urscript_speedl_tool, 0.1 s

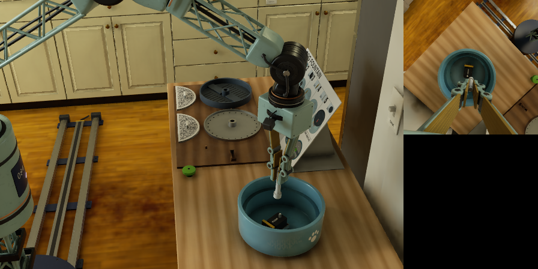R 186 882 1126, -2 100 1, -66 -2 75, 12. Base. Camera 1079, -2 55 83, 100 3 0

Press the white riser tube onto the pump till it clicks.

speedl(in_tool([0.009, -0.036, 0.103, 0.00, 0.00, 0.00]), a=5)
rq_move(255)
set_base([0.000, 0.000, 0.00])
